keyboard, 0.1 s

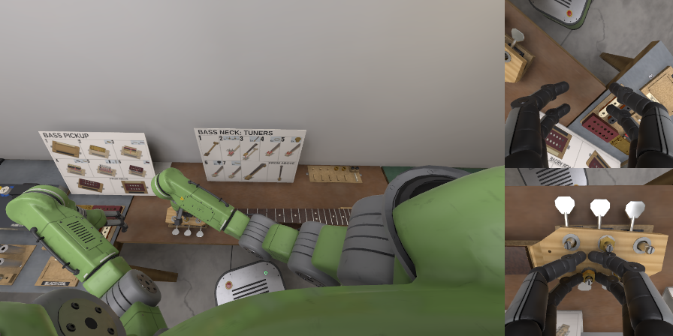R -243 729 261, 1 100 2, -100 1 0, 2, tips 18 -11 144, 18 7 144, -18 15 146, -18 -16 146. L -492 654 157, 0 100 0, -78 0 -63, 55, tips 19 36 147, 18 -36 147, -18 -36 147, -18 35 147. Base. Head -16 57. Camera 789, 0 84 54, 100 0 0

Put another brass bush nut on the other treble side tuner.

R> a3 w1 e11 L> x1
